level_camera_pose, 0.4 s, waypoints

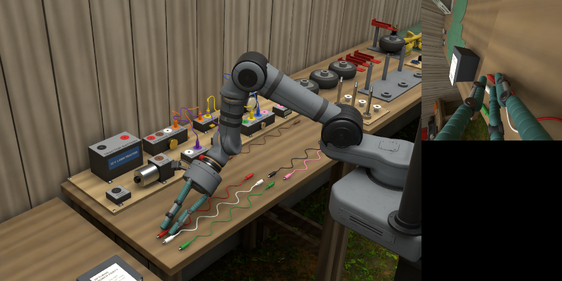R -113 915 1108, -56 56 -61, -44 41 79, 21. Base. Camera 937, 0 50 87, 100 -1 0
R472729527444556439456541579021 B500500500

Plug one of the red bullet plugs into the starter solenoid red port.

R472730527444556439455542579000
